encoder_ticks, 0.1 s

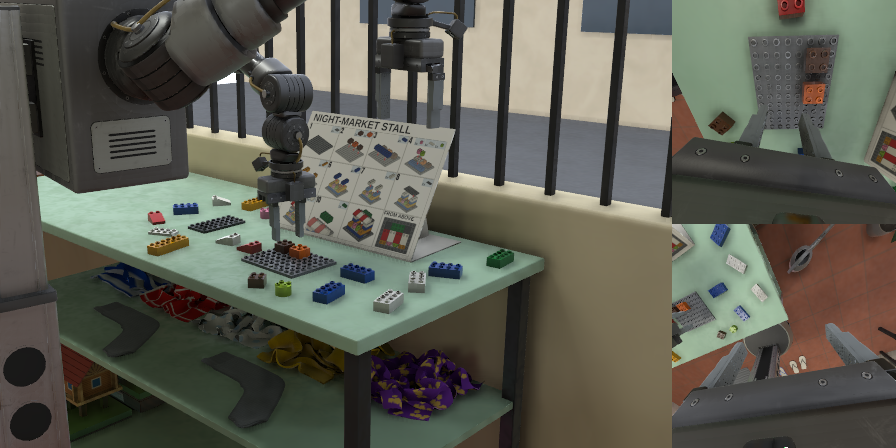R joints 133 40 -116 117 -78 30 162, 459 -292 363, 0 0 -100, 0 -100 0, 110. L joints 91 11 -115 100 -65 -4 83, 476 96 73, 1 0 -100, 100 -9 1, 44. Torso joints 761. Base. Camera -402 -1291 560, 56 78 -27, 81 -59 0
3557,2502,725,3376,1157,2385,3896,110,3083,2176,734,3187,1311,2005,2991,44,761,0,0,2048

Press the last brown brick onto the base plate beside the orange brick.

3557,2502,725,3376,1157,2385,3896,110,3081,2138,734,3255,1304,1980,2948,44,761,0,0,2048
